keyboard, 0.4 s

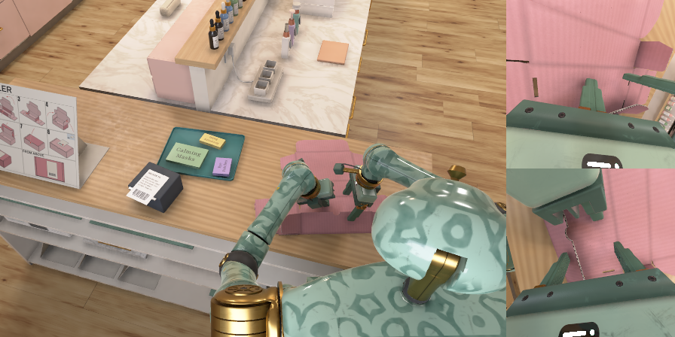R 271 966 670, -21 98 2, 1 -2 100, 82. L 205 990 694, 48 85 21, 88 -47 -10, 0. Base. Camera 1007, -1 76 64, 100 2 0

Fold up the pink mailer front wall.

R> d3 r46 s4 k2 e10 l1 x4
